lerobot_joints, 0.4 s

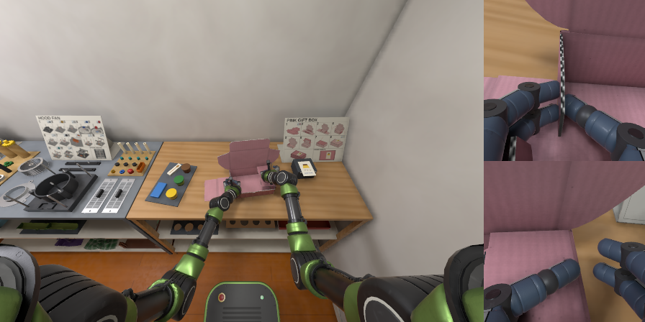R joints -2 12 87 37 -60 55, 711 -156 88, 80 -10 -59, 5 -97 24, 14, tips 0 4 135, 12 37 147, -12 33 147. L joints -17 3 83 43 -26 61, 662 64 44, 88 12 -47, 14 -99 -1, 0, tips 0 4 143, 12 -10 146, -12 -9 146. Torso joints 655. Base. Head 0 48. Camera 101 4 840, 67 0 -74, 0 -100 0
{"right_j1.pos": -2.0, "right_j2.pos": 12.2, "right_j3.pos": 86.6, "right_j4.pos": 37.3, "right_j5.pos": -60.2, "right_j6.pos": 55.5, "right_grip.pos": 11, "right_thumb_x.pos": 0.0, "right_thumb_y.pos": 3.9, "right_thumb_z.pos": 135.2, "right_index_x.pos": 11.5, "right_index_y.pos": 37.2, "right_index_z.pos": 146.7, "right_middle_x.pos": -11.5, "right_middle_y.pos": 32.7, "right_middle_z.pos": 146.6, "left_j1.pos": -17.1, "left_j2.pos": 3.3, "left_j3.pos": 83.3, "left_j4.pos": 43.1, "left_j5.pos": -25.6, "left_j6.pos": 61.2, "left_grip.pos": 0, "left_thumb_x.pos": 0.0, "left_thumb_y.pos": 4.2, "left_thumb_z.pos": 143.4, "left_index_x.pos": 11.5, "left_index_y.pos": -10.2, "left_index_z.pos": 145.8, "left_middle_x.pos": -11.5, "left_middle_y.pos": -9.1, "left_middle_z.pos": 145.9, "t1.pos": 654.5, "forward.pos": 0.0, "left.pos": 0.0, "turn_left.pos": 0.0, "pan.pos": 0.0, "tilt.pos": 48.0}

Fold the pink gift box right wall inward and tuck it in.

{"right_j1.pos": -2.1, "right_j2.pos": 12.6, "right_j3.pos": 86.4, "right_j4.pos": 36.9, "right_j5.pos": -60.7, "right_j6.pos": 56.1, "right_grip.pos": 34, "right_thumb_x.pos": 0.0, "right_thumb_y.pos": -37.7, "right_thumb_z.pos": 147.0, "right_index_x.pos": 11.5, "right_index_y.pos": 24.2, "right_index_z.pos": 146.7, "right_middle_x.pos": -11.5, "right_middle_y.pos": 24.7, "right_middle_z.pos": 146.6, "left_j1.pos": -16.9, "left_j2.pos": 3.5, "left_j3.pos": 83.5, "left_j4.pos": 42.7, "left_j5.pos": -26.2, "left_j6.pos": 61.9, "left_grip.pos": 0, "left_thumb_x.pos": 0.0, "left_thumb_y.pos": -21.9, "left_thumb_z.pos": 126.0, "left_index_x.pos": 11.5, "left_index_y.pos": 12.4, "left_index_z.pos": 134.5, "left_middle_x.pos": -11.5, "left_middle_y.pos": 12.9, "left_middle_z.pos": 134.8, "t1.pos": 651.8, "forward.pos": -0.5, "left.pos": 0.0, "turn_left.pos": -0.1, "pan.pos": 0.2, "tilt.pos": 48.0}
